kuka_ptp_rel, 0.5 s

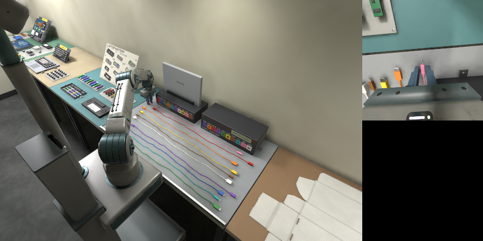R joints -44 72 -14 49 15 61 -57, 605 429 12, 0 -1 -100, 100 -2 0, 17. Torso joints 543. Base. Camera -180 -532 890, 58 49 -66, 64 -77 -1

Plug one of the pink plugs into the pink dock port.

PTP_REL {A1 -0.03, A2 -0.26, A3 0.00, A4 0.22, A5 -0.03, A6 0.02, A7 0.00}
GRIP(0.0)
